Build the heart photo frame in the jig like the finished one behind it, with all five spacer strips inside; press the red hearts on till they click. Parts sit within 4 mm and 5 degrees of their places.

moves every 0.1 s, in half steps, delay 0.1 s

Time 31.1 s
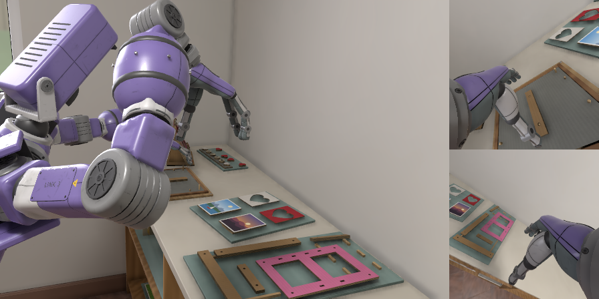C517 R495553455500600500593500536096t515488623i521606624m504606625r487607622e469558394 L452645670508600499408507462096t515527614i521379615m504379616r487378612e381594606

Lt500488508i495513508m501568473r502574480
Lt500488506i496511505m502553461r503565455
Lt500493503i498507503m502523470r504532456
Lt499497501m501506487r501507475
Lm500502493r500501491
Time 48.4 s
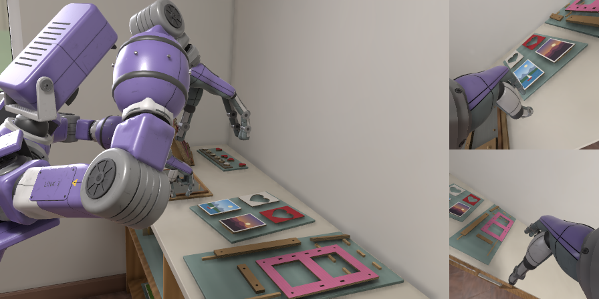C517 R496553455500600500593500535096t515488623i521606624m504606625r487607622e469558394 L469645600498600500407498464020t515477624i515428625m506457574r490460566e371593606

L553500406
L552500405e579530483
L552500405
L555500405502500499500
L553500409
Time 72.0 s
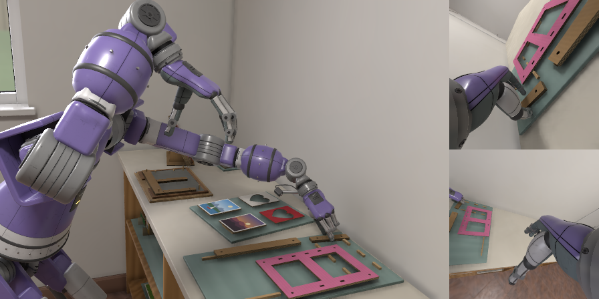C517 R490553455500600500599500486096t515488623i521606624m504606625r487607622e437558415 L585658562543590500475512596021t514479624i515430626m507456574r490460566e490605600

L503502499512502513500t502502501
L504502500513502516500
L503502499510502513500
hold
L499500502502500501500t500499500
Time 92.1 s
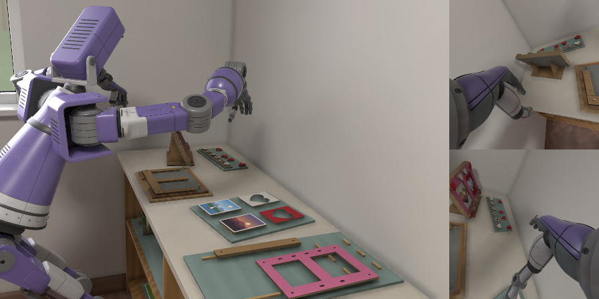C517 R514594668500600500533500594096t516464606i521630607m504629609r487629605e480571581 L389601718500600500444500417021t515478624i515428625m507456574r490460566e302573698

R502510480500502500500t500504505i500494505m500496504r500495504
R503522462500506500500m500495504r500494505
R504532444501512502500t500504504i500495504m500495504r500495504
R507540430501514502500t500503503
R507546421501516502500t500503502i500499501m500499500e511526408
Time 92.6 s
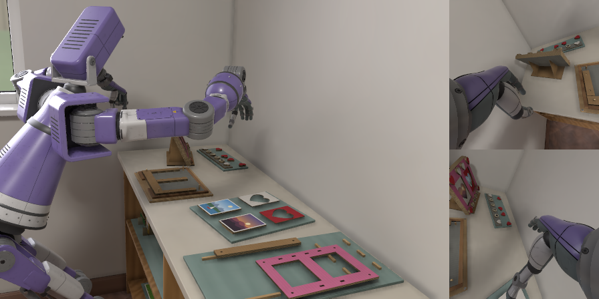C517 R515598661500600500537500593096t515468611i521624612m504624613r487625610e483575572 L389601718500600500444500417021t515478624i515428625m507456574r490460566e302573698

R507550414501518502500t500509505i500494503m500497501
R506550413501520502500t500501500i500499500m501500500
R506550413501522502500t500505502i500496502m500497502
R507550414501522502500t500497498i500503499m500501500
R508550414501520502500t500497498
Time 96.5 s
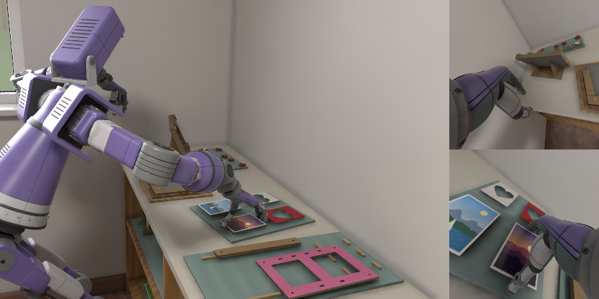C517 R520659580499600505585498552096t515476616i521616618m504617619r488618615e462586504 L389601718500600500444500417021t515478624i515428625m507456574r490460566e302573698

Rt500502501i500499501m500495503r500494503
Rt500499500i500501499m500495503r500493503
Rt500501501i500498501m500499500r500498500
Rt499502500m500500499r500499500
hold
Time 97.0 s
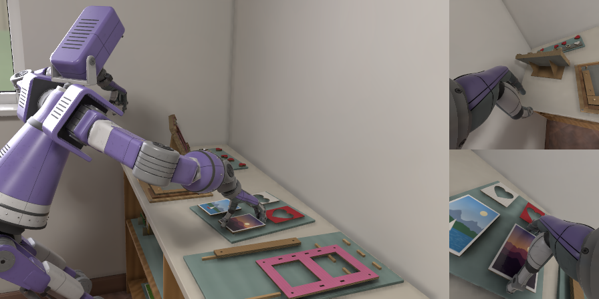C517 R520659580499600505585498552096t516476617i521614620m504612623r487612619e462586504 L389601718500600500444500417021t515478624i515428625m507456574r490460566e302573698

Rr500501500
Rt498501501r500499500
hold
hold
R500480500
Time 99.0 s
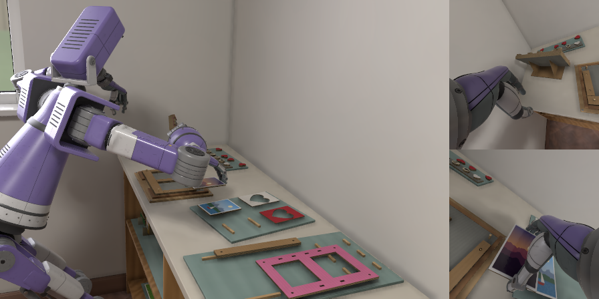C517 R485645633500600505590498544096t516477617i521613620m504614621r488614618e480600545 L389601718500600500444500417021t515478624i515428625m507456574r490460566e302573698

R441500591500504500500e493520614
R442500588500504500500e485514611
R439500592500504500500t498500500r499499500e476512611
R442498588e467508606
R438500590502504499500e460504604
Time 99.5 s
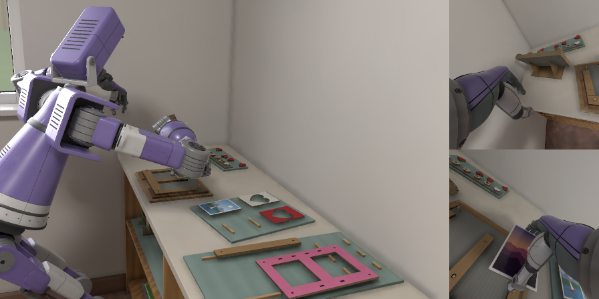C517 R470645658500600505591498540096t516477617i521613620m504614621r488613618e477605576 L389601718500600500444500417021t515478624i515428625m507456574r490460566e302573698

R438502590
R443504585500504500500
R450508576
R463524555502502499500
R475540539e469510533
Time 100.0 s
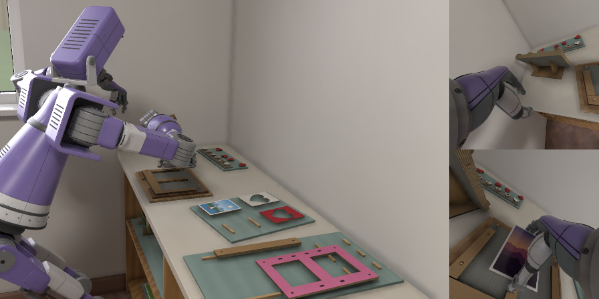C517 R454646681500600505593498537096t515477617i521613620m504614621r487613618e465606601 L389601718500600500444500417021t515478624i515428625m507456574r490460566e302573698

R487542521
R494534507
R498524501
R500510500t501501500i500499500r501500500
hold
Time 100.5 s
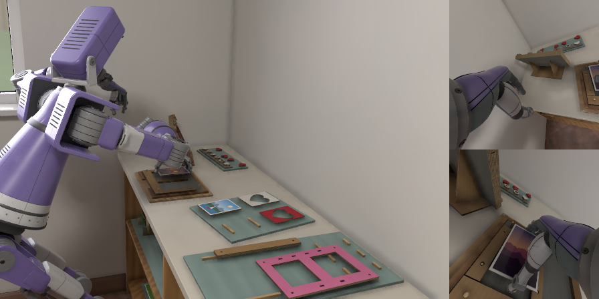C517 R451655687500600506593498537096t515477617i521613620m504614621r487613618e459610606 L389601718500600500444500417021t515478624i515428625m507456574r490460566e302573698

hold
hold
hold
hold
R502500499503502501500
R504502500505502502500t498500500i500498501
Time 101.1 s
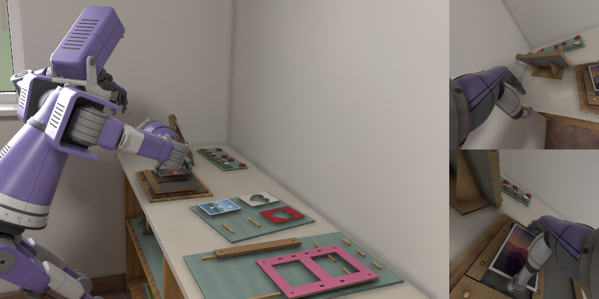C517 R451656687500600506593498537096t516477617i521614620m504614621r488614617e459610606 L389601718500600500444500417021t515478624i515428625m507456574r490460566e302573698

R504506500
R502510499
R500510500
R500510500
hold
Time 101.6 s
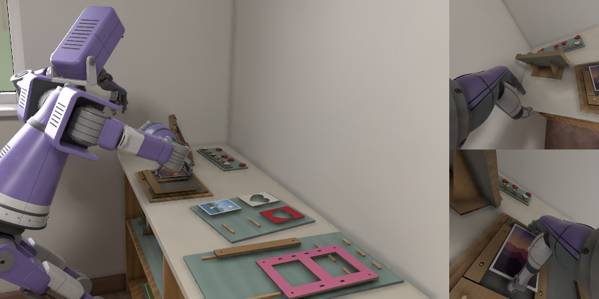C517 R451658687499600508593498536096t515477617i521613620m504614621r488614617e460611604 L389601718500600500444500417021t515478624i515428625m507456574r490460566e302573698

R500504500
hold
hold
Rt501501500r499500500
hold
hold
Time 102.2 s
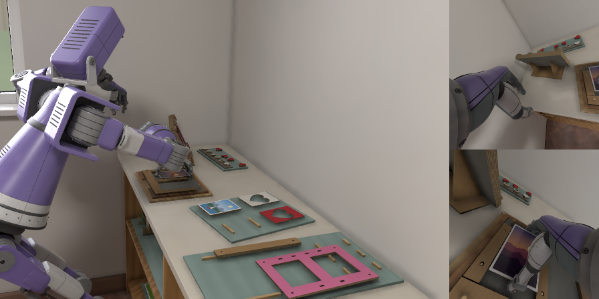C517 R451658687500600508593498536096t515477617i521613620m504614621r488614617e459612604 L389601718500600500444500417021t515478624i515428625m507456574r490460566e302573698

Rt499500500i500499500
Ri500499500m500499500r501500500
Rt499499499i500501499m500501499r501501499
Rt499498499i500502499m500502499r500502499
Rt498497498i500503498m500503498r500503498
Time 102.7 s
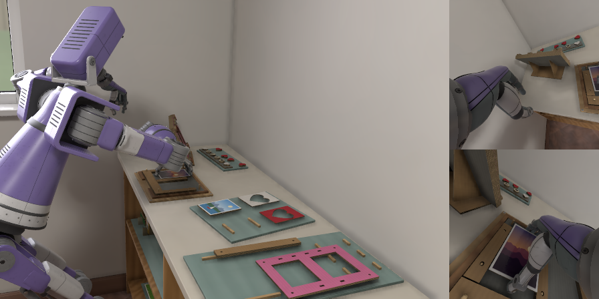C517 R451658687499600508593498536096t515476616i521614619m504614621r488614617e459612604 L389601718500600500444500417021t515478624i515428625m507456574r490460566e302573698

Rt500498499i500505497m500505497r500504497
Rt501500500r500504498
hold
Rr500501499
hold
hold
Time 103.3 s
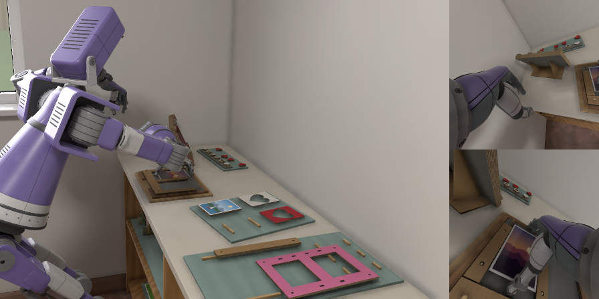C517 R451658687499600508593498536096t515475615i521619616m504620617r488619614e459612604 L389601718500600500444500417021t515478624i515428625m507456574r490460566e302573698

hold
R500478500
R503456497
R522444486e527472486
R546446471500498500500e542468467
R571460457500496500500e551476446
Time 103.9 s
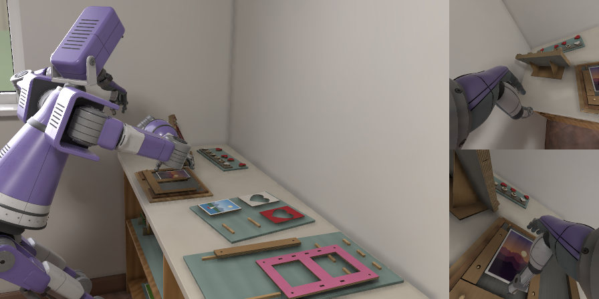C517 R453651685500600508593497536096t515475615i521619616m504620617r488619613e462608604 L389601718500600500444500417021t515478624i515428625m507456574r490460566e302573698

R584482447498494501500e552488428
R593494443498494501500e548490420
R593498443500494500500e542490416
R592500441500494500500e534490418
R594500440498494501500e529488420
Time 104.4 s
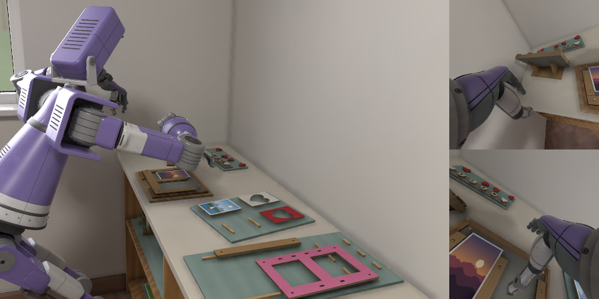C517 R475645671499600508591498541096t515475615i521619616m504620617r488619613e475604585 L389601718500600500444500417021t515478624i515428625m507456574r490460566e302573698

R592500441498494501500e522488425
R593500443499496498500e518488427
R590500441499496498500e515486433
R591500443500494500500e510486437
R594500440500494500500e505486441
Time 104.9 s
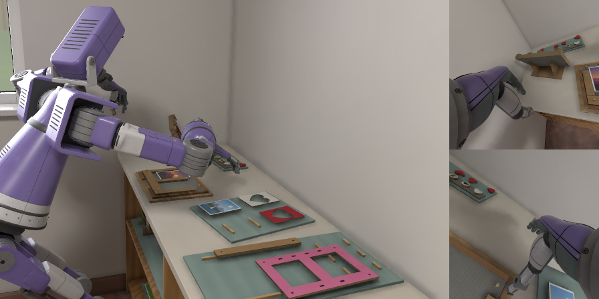C517 R500645655499600506589498546096t515475615i521619616m504620617r488619613e481601564 L389602718500600500444500417021t515478624i515428625m507456574r490460566e302573698

R594502440500494500500e504486448
R585500446500496500500
R579500451499496498500
R572498456
R560500461500498500500
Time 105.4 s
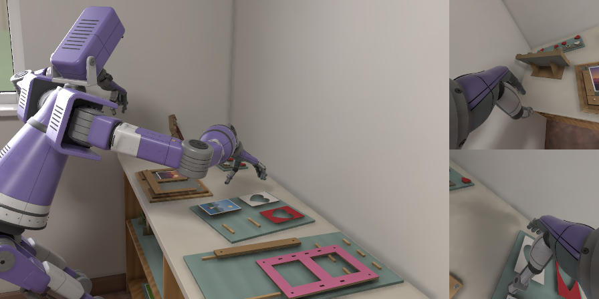C517 R525645639499600506586498550096t515475615i521619616m504620617r488619613e482597551 L389601718500600500444500417021t515478624i515428625m507456574r490460566e302573698

R546500469500498500500
R534500479
R519500489
R509500496
hold
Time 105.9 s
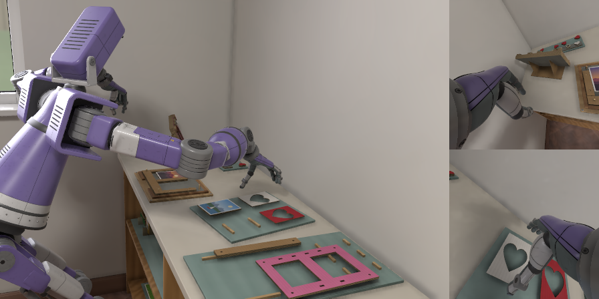C517 R536645632499600506586498552096t515475615i521619616m504620617r488619613e481596549 L389601718500600500444500417021t515478624i515428625m507456574r490460566e302573698

hold
hold
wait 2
R500524500t500497498i500503498m500503498r500503498
R501546502
R501552502i500502498m500502498e496514506
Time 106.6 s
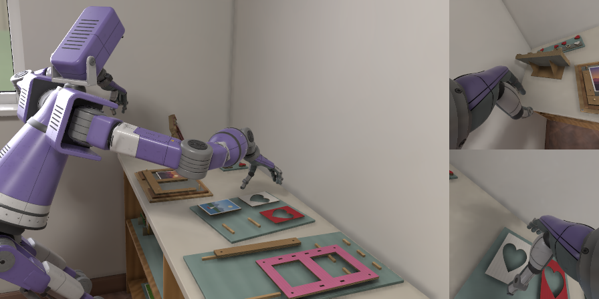C517 R536647631499600506586498551096t515474615i521620616m504620617r488620613e481597549 L389601718500600500444500417021t515478624i515428625m507456574r490460566e302573698

R501550502
R500542500
R500532500
R500514500
hold
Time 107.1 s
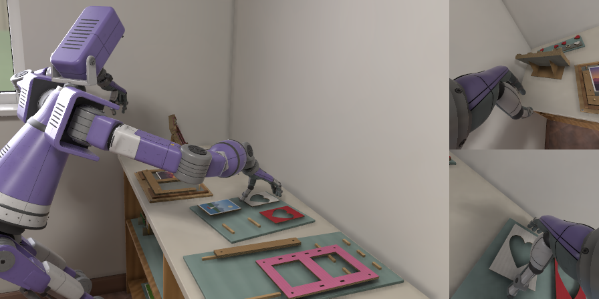C517 R536659632499600506586498552096t515472614i521622614m504622615r488622611e480601551 L389601718500600500444500417021t515478624i515428625m507456574r490460566e302573698

R500500500
hold
Rt500503502i500497502m500497502r500498502
Rt500505504i500495504m500495504r500496504
Rr500495504
Ri500495503m500495503r500494504
Rt500501500i500494504m500495504r500493504
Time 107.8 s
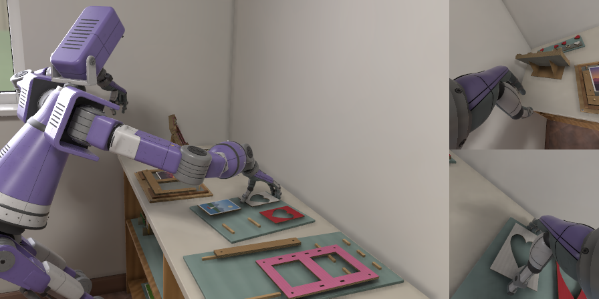C517 R536660632499600506586498551096t515476617i521618617m504618618r488619615e480602551 L389601718500600500444500417021t515478624i515428625m507456574r490460566e302573698

Rt500502500i500495503m500495503r500494503
Rt500501500i500495503m500495503r500494503
Rt500498499i500500499m500494503r499500500
Rt500502501i500498501m500499500r500499500
Rt499502501
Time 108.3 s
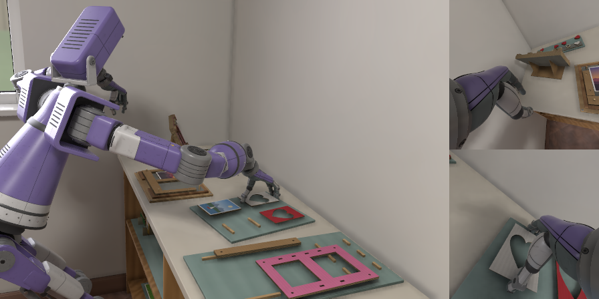C517 R536659632499600506586498552096t515476617i521613620m504613623r487613619e480602551 L389601718500600500444500417021t515478624i515428625m507456574r490460566e302573698

Rm500500499
Rr500501500
hold
Rr500499500
hold
R500498500
R500480500r500501500
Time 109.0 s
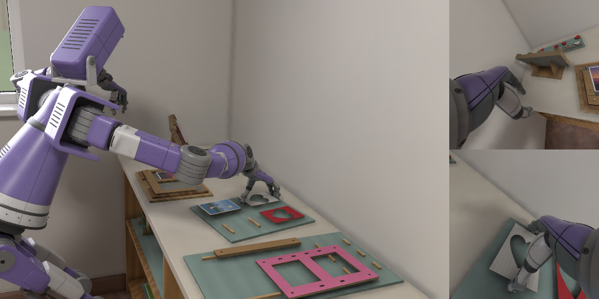C517 R536660632499600506586498551096t515477617i521613620m504613622r488613618e480602551 L389601718500600500444500417021t515478624i515428625m507456574r490460566e302573698

R496458502
R481444512
R461442526500502500500r500499500
R439454540500504500500
R419474550498504501500e503494523
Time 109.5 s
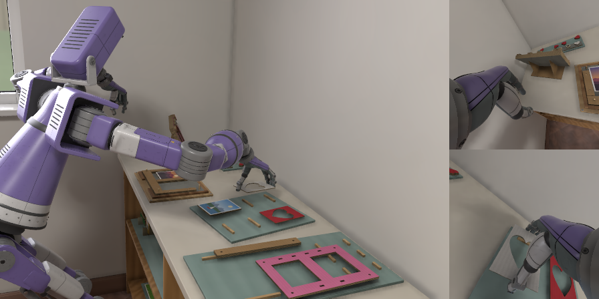C517 R530647636499600506586498550096t515477617i521613620m504613622r488614618e481598550 L389601718500600500444500417021t515478624i515428625m507456574r490460566e302573698

R412488558498504501500e502500534
R410496558500504500500e500506541
R409502557500506500500e497512549
R409502557500506500500e495514554
R410500558500506500500e492512562
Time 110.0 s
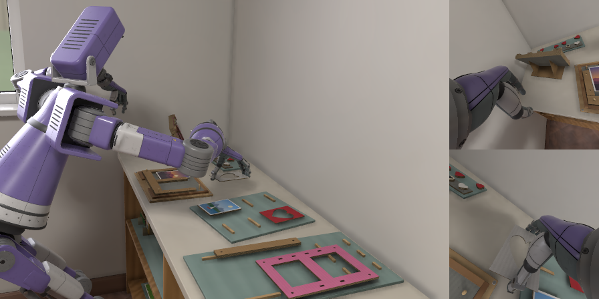C517 R506645651500600506589498546096t515477617i521613620m504613622r488614618e481599559 L389601718500600500444500417021t515478624i515428625m507456574r490460566e302573698

R410500559
R412500558499504503500
R409502557499506503500
R409500557500506500500e474508576
R411500556500504500500e470504578
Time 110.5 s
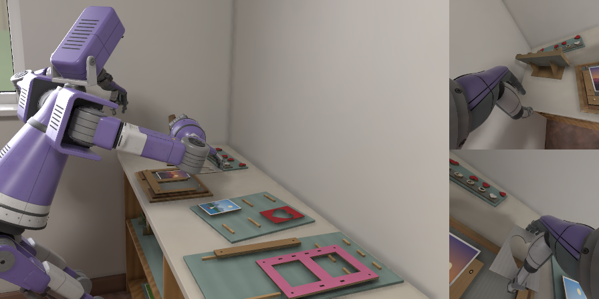C517 R482645667499600506591498541096t515477617i521613620m504613622r488614618e477603578 L389601718500600500444500417021t515478624i515428625m507456574r490460566e302573698

R410500558500504500500e462506579
R413500555500506500500e456508580
R416502552e454506574
R427510547500504500500e454506561
R444524537
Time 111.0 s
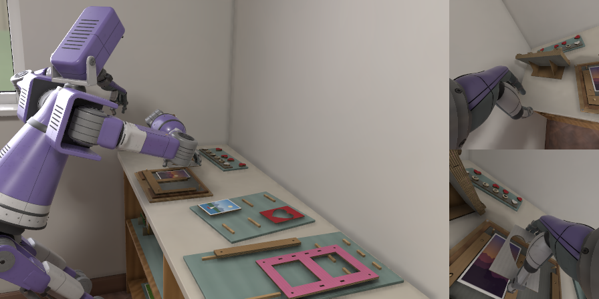C517 R459646682500600506593498537096t515477617i521613620m504613622r488614618e467605599 L389601718500600500444500417021t515478624i515428625m507456574r490460566e302573698

R462540523500502500500
R479542511
R492536506
R501522502
R500510500
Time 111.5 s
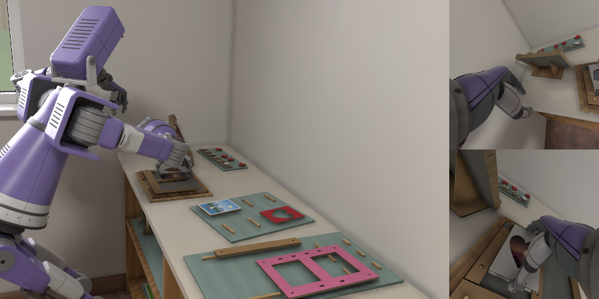C517 R451655687500600506593498536096t515477617i521613620m504613622r488614618e459609606 L389601718500600500444500417021t515478624i515428625m507456574r490460566e302573698

hold
hold
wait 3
R499500498504500500500
R499502498508500499500
R502506499
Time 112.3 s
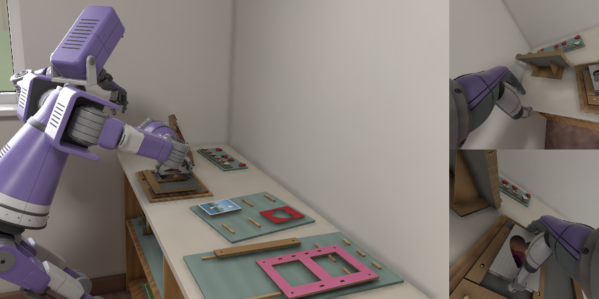C517 R451655687500600507593498536096t515477617i521613620m504613622r488614618e460610605 L389601718500600500444500417021t515478624i515428625m507456574r490460566e302573698

R502510499
R500514500
R500512500
R500506500
R500504500
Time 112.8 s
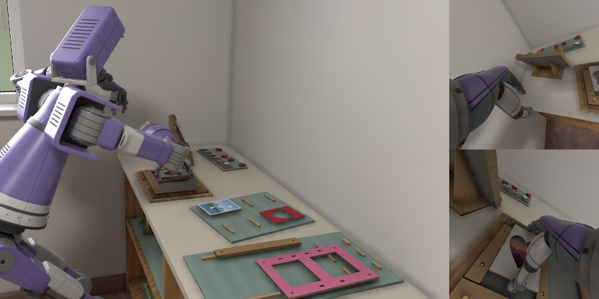C517 R451658687500600509593496536096t515477617i521613620m504613622r488614618e459612604 L389601718500600500444500417021t515478624i515428625m507456574r490460566e302573698

hold
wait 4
Rt499501500i500499500
Rt500499500i500500501m500500501
Rt499499499i500501499m500501499r500501499
Rt500498499i500501499m500502499r500502499
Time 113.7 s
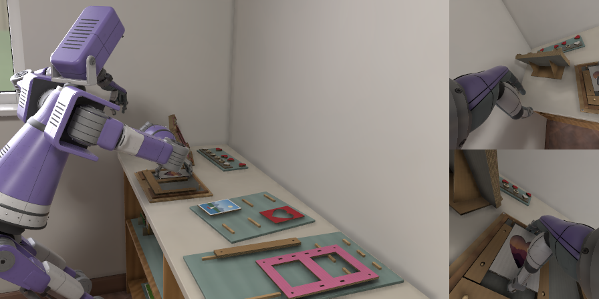C517 R451658687500600509593496536096t515477617i521614620m504614622r487614618e459612604 L389601718500600500444500417021t515478624i515428625m507456574r490460566e302573698

Rt502498498i500503497m500503497r500503498
Rt498497498i500508495m500503498r500504498
Rt499497497i500507494m500503498r500503498
Rt500499500i500509494m500503498r500503498
Rt501502501i500504496
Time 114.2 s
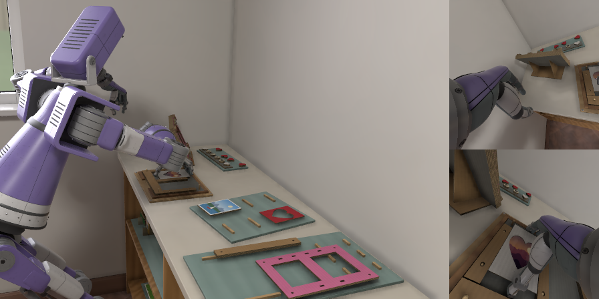C517 R451658687500600509593496536096t514473614i521618619m504617619r487618615e459612604 L389601718500600500444500417021t515478624i515428625m507456574r490460566e302573698

Rt501502501i500500499
hold
Ri500498501
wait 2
R501496502497500508500
R500492504495500513500
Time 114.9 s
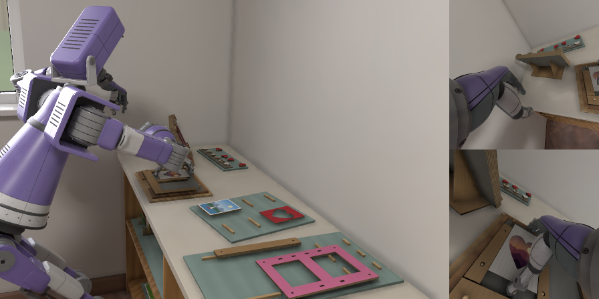C517 R451658687500600509593497536096t515474615i521619616m504620617r487620614e459612604 L389601718500600500444500417021t515478624i515428625m507456574r490460566e302573698

R492494508495500513500
R486502508496500511500
R483504505e495496509
R481502502
R479500496
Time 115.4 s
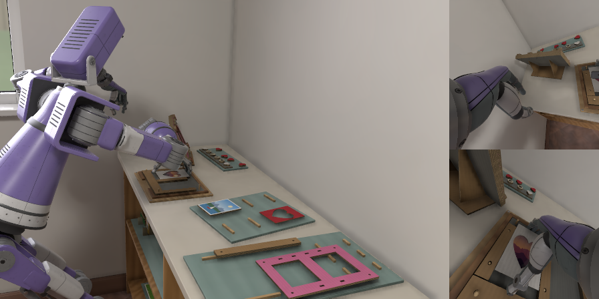C517 R448658688491599506593506536096t515474615i521619616m504620617r487620614e458611606 L389602718500600500444500417021t515478624i515428625m507456574r490460566e302573698

R480500493m500499500
R482500493m500499500
R482502493
hold
R497500499
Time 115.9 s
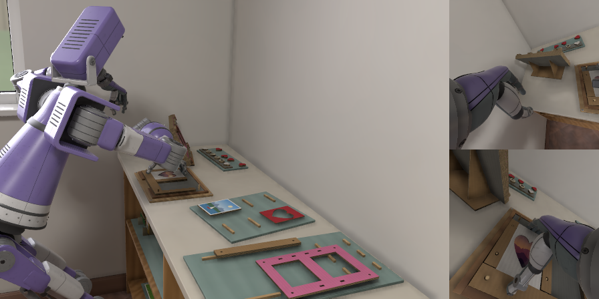C517 R443658687491599506593506536096t515474615i521620616m504621617r487620613e457612607 L389601718500600500444500417021t515478624i515428625m507456574r490460566e302573698

R505498502
R511498506502500499500m500498501
R511498504501500497500
R507500501
R503500501
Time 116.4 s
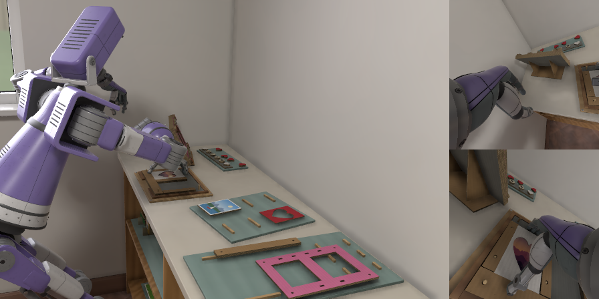C517 R445657687492599506593505536096t515474615i521619616m504619617r487620614e457612607 L389601718500600500444500417021t515478624i515428625m507456574r490460566e302573698

Rm500501500
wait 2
R500480500
R503460497500498500500
R514448481500494500500
R528448459499488498500e545474463
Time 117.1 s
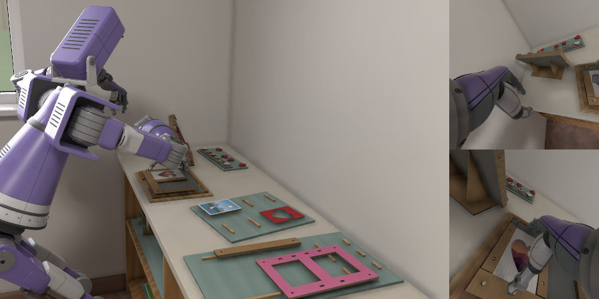C517 R445653687492599506593505536096t515475615i521619616m504620618r487620614e458610607 L389601718500600500444500417021t515478624i515428625m507456574r490460566e302573698

R544464440501482497500e558480438
R554482424500480496500e563490414
R559494416498478496500e559494399
R559498416498478496500e551492391
R559502416501478497500e542490386
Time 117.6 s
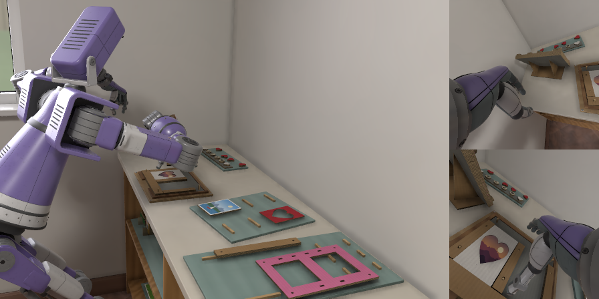C517 R457645670494600505586502551096t515475615i521619616m504620618r487620614e473606588 L389601718500600500444500417021t515478624i515428625m507456574r490460566e302573698

R558502416501478497500e533488384
R554500424499480498500e521484393
R551500430499482498500e512482401
R544500440501486497500e505484415
R536500447501490497500e501484428
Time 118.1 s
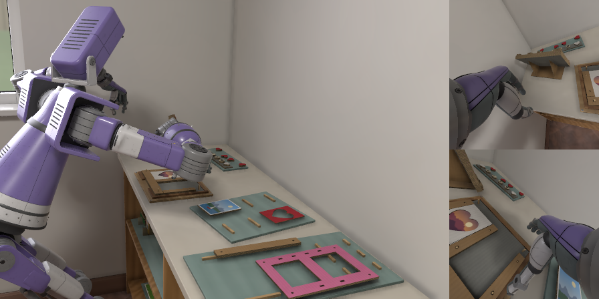C517 R472645648496600505574499567096t515475615i521619616m504620618r487620614e480602557 L389601718500600500444500417021t515478624i515428625m507456574r490460566e302573698

R530500459499492498500
R523500468499492498500
R514500483
hold
hold
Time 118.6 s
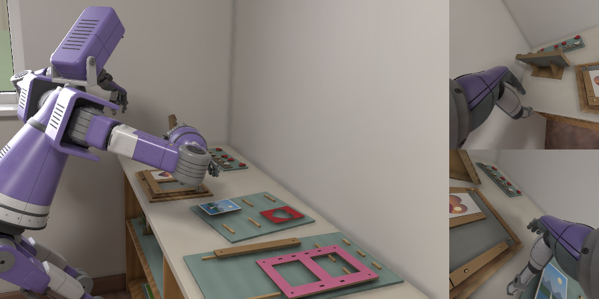C517 R480645638498600505569498573096t515475615i521619616m504620618r487620614e480599543 L389601718500600500444500417021t515478624i515428625m507456574r490460566e302573698

hold
B502500495
B506499482
B511497464
B516496449
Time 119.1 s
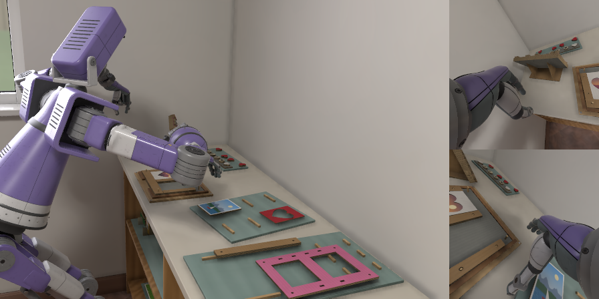C517 R482645635498600505571498570096t515475615i521619616m504620618r487620614e480599541 L395601717501600500441501419021t515478624i515428625m507456574r490460566e305573700

B518495441
B518495441
B516496448
B512497462
R497500500 B506499480
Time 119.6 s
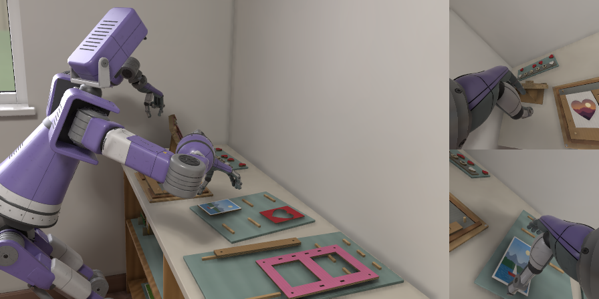C517 R500645612499600505584498554096t515475615i521619616m504620618r487620614e477599521 L431602711500600500426500433021t515478624i515428625m507456574r490460566e339574712

hold
hold
hold
hold
hold
